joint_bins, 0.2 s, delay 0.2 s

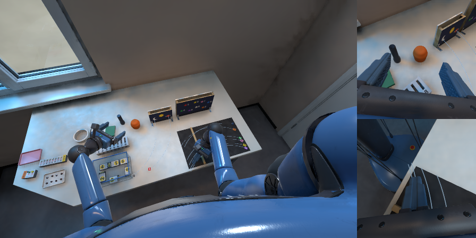R joints 15 0 82 -153 110 -139, 339 -184 27, -34 53 -78, 81 59 5, 0. L joints 15 0 97 50 -62 107, 579 194 168, 69 -51 -51, -67 -72 -17, 94. Torso joints 742. Base. Head -16 57. Camera 98 -19 893, 52 -15 -84, -28 -96 0

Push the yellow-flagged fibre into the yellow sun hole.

138 121 147 139 131 123 0 128 128 128 128 128 128 255 128 128 128 128 128 128
